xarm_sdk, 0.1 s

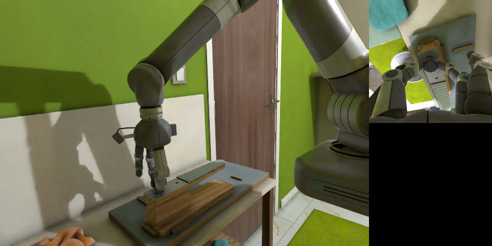R 418 399 164, 1 0 -100, 96 -28 1, 29, tips 0 -28 175, 30 95 176, 0 25 177, -30 96 176. Camera -69 685 426, 76 -62 -18, -64 -77 -6
arm.set_servo_cartesian([418.2, 399.2, 164.1, 179.6, -0.3, 73.8])
arm.set_gripper_position(164)
arm.move_thumb(0.0, -27.6, 175.3)
arm.move_index(30.3, 95.2, 176.4)
arm.move_middle(0.0, 25.0, 177.1)
arm.move_ring(-30.3, 95.5, 176.3)

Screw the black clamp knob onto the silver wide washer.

arm.set_servo_cartesian([417.0, 399.3, 163.0, 180.1, -0.2, 48.4])
arm.set_gripper_position(80)
arm.move_thumb(0.0, -8.5, 168.2)
arm.move_index(30.3, 95.0, 176.5)
arm.move_middle(0.0, -4.9, 165.2)
arm.move_ring(-30.3, 95.4, 176.4)
